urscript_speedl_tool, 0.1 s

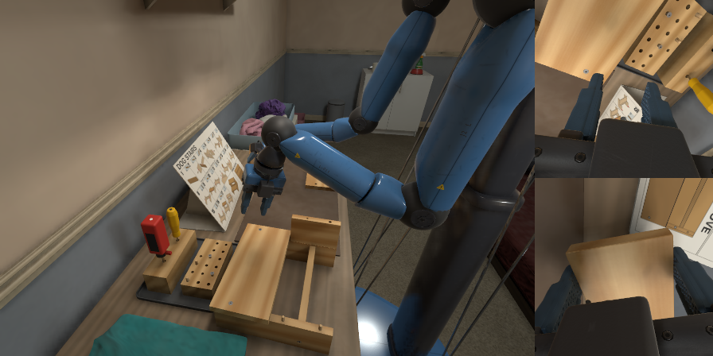R -40 604 1128, -52 79 33, -86 -48 -20, 92. L -36 434 563, -27 96 9, -95 -25 -18, 42. Base. Camera 681, 0 52 85, 100 0 0

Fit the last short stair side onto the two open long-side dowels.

speedl(in_tool([0.128, 0.153, -0.035, -0.66, -0.19, -0.23]), a=5) # right
rq_move(34) # right
speedl(in_tool([-0.211, 0.063, -0.084, -0.08, -0.51, -0.04]), a=5) # left
rq_move(141) # left
set_base([0.000, 0.000, 0.00])
